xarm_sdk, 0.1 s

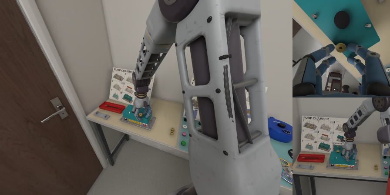R 749 41 100, 0 0 -100, 21 -98 0, 30, tips 18 -23 147, 18 23 147, -18 23 146, -18 -23 147. Base. Head -18 33. Camera 297 162 541, 80 -26 -54, -31 -95 0
arm.set_servo_cartesian([748.8, 41.1, 100.0, -179.9, -0.3, 12.3])
arm.set_gripper_position(205)
arm.move_thumb(18.2, -23.3, 146.8)
arm.move_index(18.4, 23.1, 146.7)
arm.move_middle(-18.4, 22.7, 146.4)
arm.move_ring(-18.4, -22.6, 146.7)
base.move(0.0, 0.0, 0.0)
head.move(-18.3, 32.9)

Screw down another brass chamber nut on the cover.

arm.set_servo_cartesian([752.8, 34.0, 99.9, -180.3, 0.1, 41.5])
arm.move_thumb(19.0, -23.2, 146.8)
arm.move_index(18.4, 23.6, 146.3)
arm.move_middle(-18.4, 22.3, 146.7)
arm.move_ring(-18.4, -22.4, 146.8)
head.move(-18.1, 32.9)
